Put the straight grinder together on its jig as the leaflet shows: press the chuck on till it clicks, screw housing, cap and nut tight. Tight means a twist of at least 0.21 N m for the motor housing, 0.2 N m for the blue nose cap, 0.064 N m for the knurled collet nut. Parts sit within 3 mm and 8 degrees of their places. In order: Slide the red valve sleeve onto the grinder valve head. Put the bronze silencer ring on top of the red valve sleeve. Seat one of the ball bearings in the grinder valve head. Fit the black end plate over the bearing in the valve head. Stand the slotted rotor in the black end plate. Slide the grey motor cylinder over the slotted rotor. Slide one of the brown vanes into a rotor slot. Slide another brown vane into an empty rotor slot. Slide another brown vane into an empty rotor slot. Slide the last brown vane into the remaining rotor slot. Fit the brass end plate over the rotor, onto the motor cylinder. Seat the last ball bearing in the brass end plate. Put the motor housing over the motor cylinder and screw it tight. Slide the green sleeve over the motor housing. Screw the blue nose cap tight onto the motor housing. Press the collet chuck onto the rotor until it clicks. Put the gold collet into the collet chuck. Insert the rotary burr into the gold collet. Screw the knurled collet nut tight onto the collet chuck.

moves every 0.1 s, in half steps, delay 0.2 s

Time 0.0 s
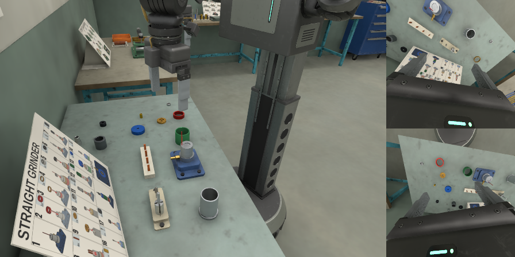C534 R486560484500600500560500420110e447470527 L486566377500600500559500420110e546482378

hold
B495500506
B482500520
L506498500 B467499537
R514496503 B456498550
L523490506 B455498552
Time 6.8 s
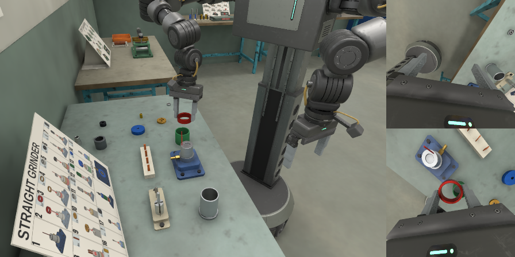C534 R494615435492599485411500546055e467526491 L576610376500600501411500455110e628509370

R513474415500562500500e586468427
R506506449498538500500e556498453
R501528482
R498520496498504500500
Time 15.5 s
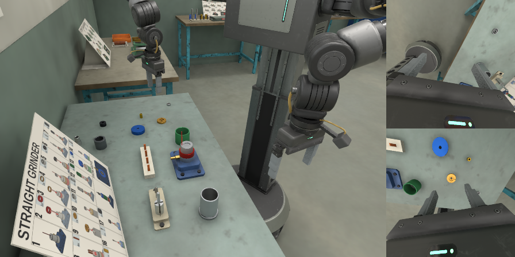C534 R456611483500600500441500581065e427514528 L560610361500600501410500456110e610509352

B559502503
B554502502
R502498502 B546502501
B535502499
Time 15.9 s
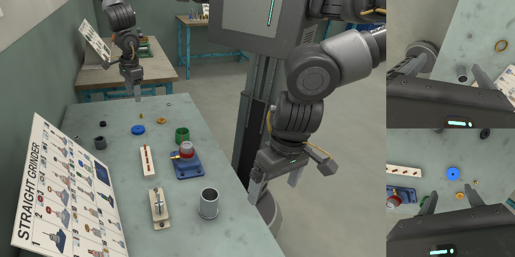C534 R438611463500600500440500580065e409514508 L543611342500600501411500455110e593509334

B523502498
hold
hold
hold
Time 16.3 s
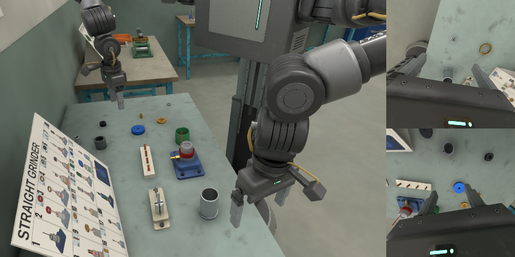C534 R429611452500600501440500580065e402514499 L535611331500600501411500455110e586509326

hold
hold
hold
L481520487500514500460 B500500500
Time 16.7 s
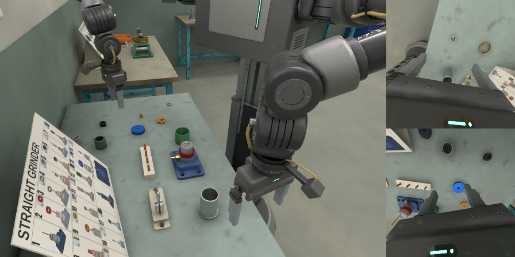C534 R429611454500600500440500580065e402514500 L535610333500600500410500455110e586509326

L464538475500528500500
L441562461500544500500
L424578450500556500500
L415588441498564500500
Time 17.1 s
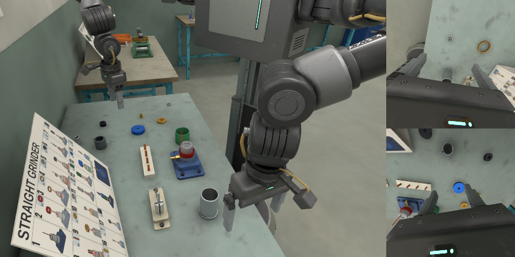C534 R429611454500600500440500580065e402514500 L530615329500600501406500467098e578513327

L415590441498564500500e398572532
L415588443498562502500e397586542
L422582448498558502500e394590555
L438564457498548502500e410582557
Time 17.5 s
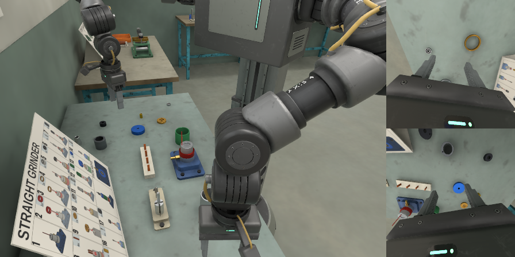C534 R429611453500600500440500580065e402514500 L513633318501600501400501510070e557528333

L453546470498534502500e430568554
L477524484498518500500e461540535
L491508493
L500500498
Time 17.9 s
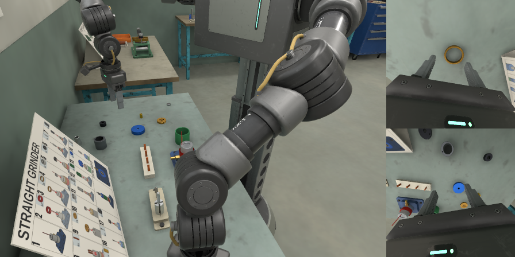C534 R429611453500600500440500580065e402514500 L501645310500600501408500539070e542542343

hold
hold
L498516502498500502500
L496530506
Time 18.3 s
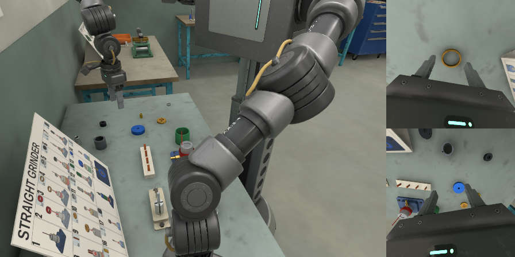C534 R429611453500600500440500580065e402514500 L501646310500600500408500540070e541542344

L500536506e490540521
L500530502e486538523
L500520502
L500510500500500500479
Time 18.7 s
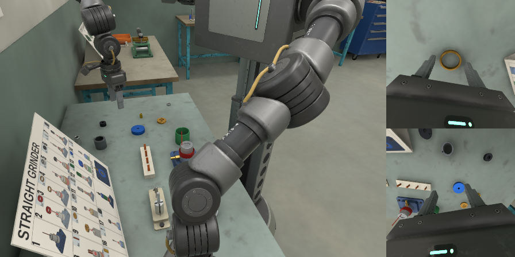C534 R429611453500600500440500580065e402514500 L501651310500600500408500540070e540548347

hold
hold
hold
L500496504
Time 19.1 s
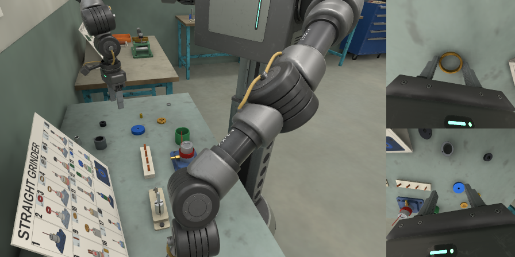C534 R429611453500600500440500580065e402514500 L501653310500600500408500540053e539550348

L499480516500502500500
L499462534500504500500
L498450570500506500500e554448450
L496448605502510500500e553458458
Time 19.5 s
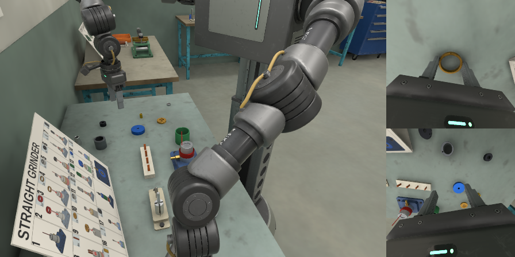C534 R429611453500600500440500580065e402514500 L501651312500600500409500541053e543544343

L492446623502512500500
L492448625502512500500
L492450629502512500500
L494452629502512500500
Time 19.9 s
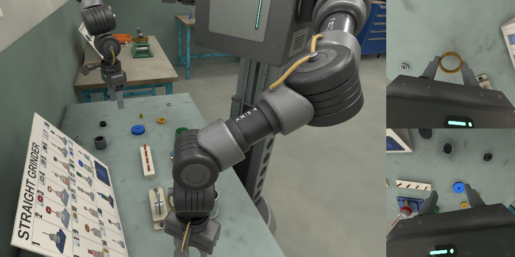C534 R429611453500600500440500580065e402514500 L500640333499600499411500547053e551537337

L494454629502512498500e467472511
L494452629502512498500e453468518
L494452631500512498500e446470524
L494452631502512498500
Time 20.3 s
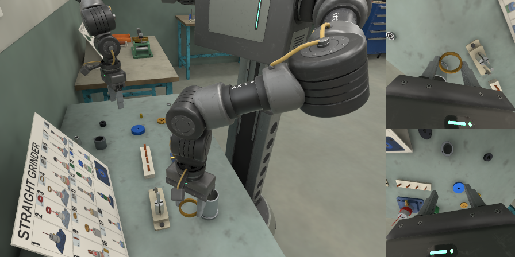C534 R429611453500600500440500580065e402514500 L498630358499600499416499554053e547531338

L492452629502512498500e429470542
L494452631502512498500e412446557
L494452631500512498500e411446565
Re500500502 L494452629500512498500e416452573
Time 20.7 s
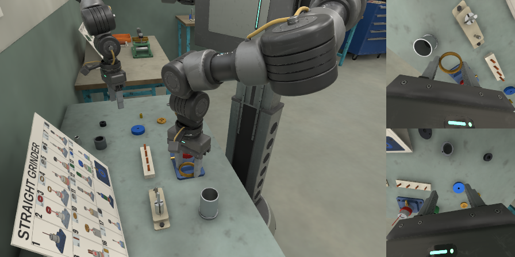C534 R429611453500600500440500580065e402514500 L497620384499600500420499561053e533524346

Re500500502 L494454625502512500500e420448581
L495464615502512500500e427454586
L498496576
L501524540
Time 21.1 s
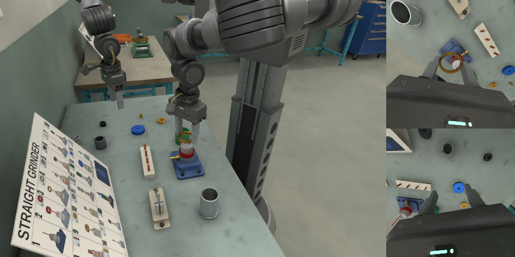C534 R429611454500600500440500580065e402514500 L496611409499600500426499567053e517514362

L501528512500502500500
hold
L500502498500500500500
hold
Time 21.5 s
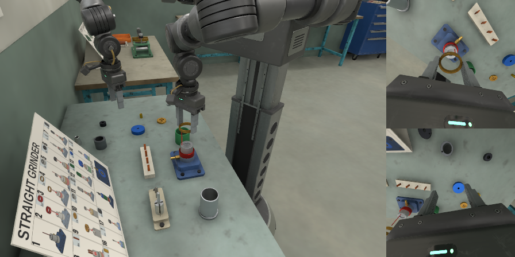C534 R429611453500600500440500580065e402514500 L495614417499600500428500569053e513517366

hold
L500514502
L502532504
L502550504
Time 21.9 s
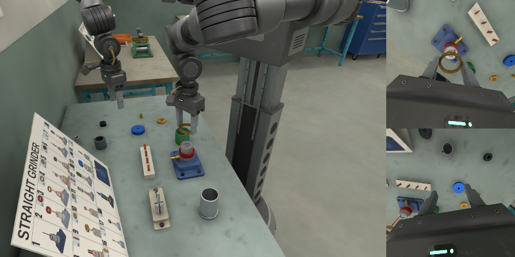C534 R429611454500600500440500580065e402514500 L496614417500600500427500569053e513518366

L502556502
L500554500
L500546500
L500528500
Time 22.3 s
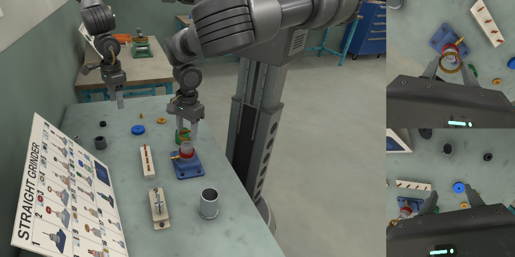C534 R429611453500600500440500580065e402514500 L496624418500600500428500569053e513527367

hold
hold
hold
L502500500
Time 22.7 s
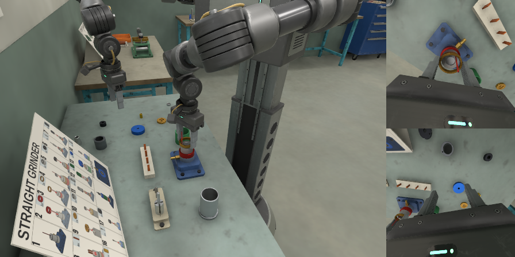C534 R429611453500600500440500580065e402514500 L496629418500600500427500569053e513530368

L502504500
L500506500
L500508500
L500508500
L502508500
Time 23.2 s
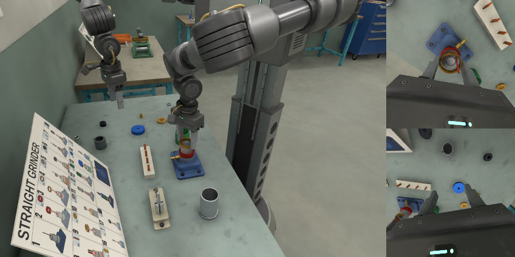C534 R429611453500600500440500580065e402514500 L496630418500600500427500569053e513531368

L502508500
L502510500
L500512500
L500512500
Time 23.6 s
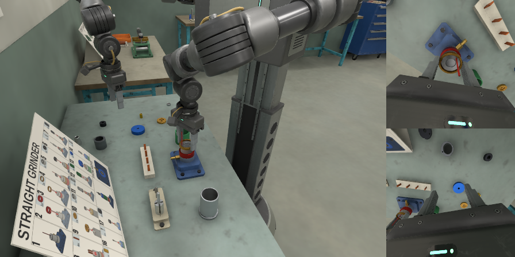C534 R429611453500600500440500580065e402514500 L496632417500600500427500569053e514532368

L500510500
L500510500
L500512500
L500512500
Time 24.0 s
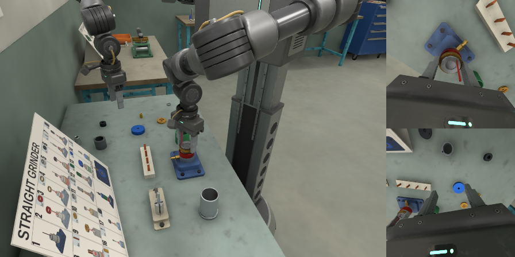C534 R429611453500600500440500580065e402514500 L496634417500600500427500569053e514534368

L500508500
L500504500
hold
hold
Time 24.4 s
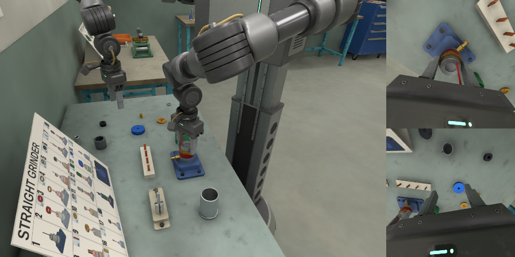C534 R429611453500600500440500580065e402514500 L496636418500600500428500569053e514536368

L500500500
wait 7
L500500500500500500510
hold
hold
hold
L502494500
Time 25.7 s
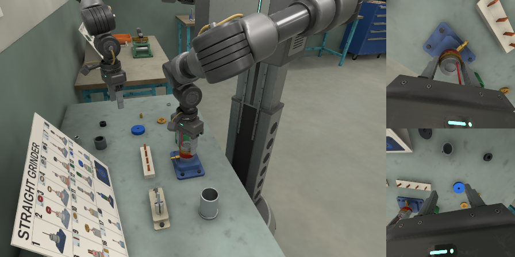C534 R429611453500600500440500580065e402514500 L496636418500600500428500569063e514536368

L502470500
L502444500
L500418500
L500404500
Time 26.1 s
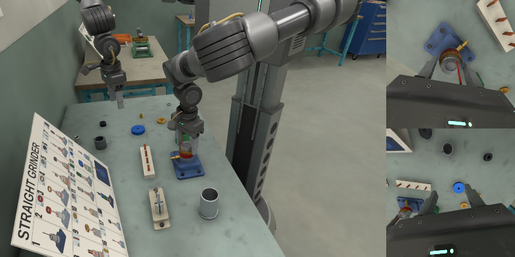C534 R429611453500600500440500580065e402514500 L496632417500600500427500569063e514531368

L502396496
L507402485500500498475
L523424456e531430461
L536458425e555454435
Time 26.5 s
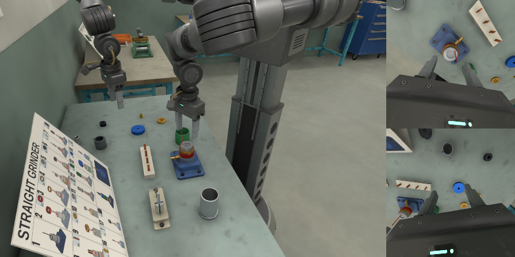C534 R429611454500600500440500580065e402514500 L496613417499600500427500569063e514516365

L546502400e574492420
L551534390e585520415
L553552387
L553554387
